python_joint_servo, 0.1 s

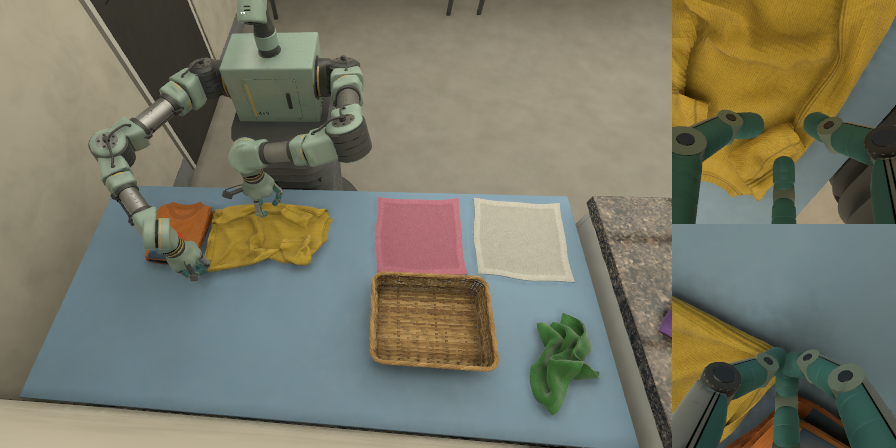R joints 97 32 -109 78 -103 86 -82, 584 -201 835, 0 9 -100, 18 -98 -9, 0, tips 0 -5 148, 2 4 145, -7 7 148. L joints 109 11 -105 113 -102 85 -48, 386 -15 905, 1 -1 -100, -52 -85 1, 35, tips 0 25 147, 22 -13 146, -23 -13 147. Torso joints 282. Base. Camera 968 315 1835, -49 -10 -87, -8 99 -7
right.servo_j([1.685, 0.565, -1.894, 1.367, -1.798, 1.508, -1.434])
right.gripper.move(0.000)
right.move_thumb(0.000, -0.005, 0.148)
right.move_index(0.002, 0.004, 0.145)
right.move_middle(-0.007, 0.007, 0.148)
left.servo_j([1.907, 0.192, -1.835, 1.981, -1.781, 1.490, -0.843])
left.gripper.move(0.035)
left.move_thumb(0.000, 0.025, 0.147)
left.move_index(0.022, -0.013, 0.146)
left.move_middle(-0.023, -0.013, 0.147)
torso.move(0.282)
base.move(0.000, 0.000, 0.000)

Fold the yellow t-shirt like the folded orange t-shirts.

right.gripper.move(0.051)
right.move_thumb(0.000, 0.029, 0.121)
right.move_index(-0.030, -0.017, 0.109)
right.move_middle(0.031, -0.018, 0.108)
left.servo_j([1.910, 0.217, -1.840, 2.005, -1.783, 1.496, -0.816])
left.move_thumb(0.000, 0.025, 0.146)
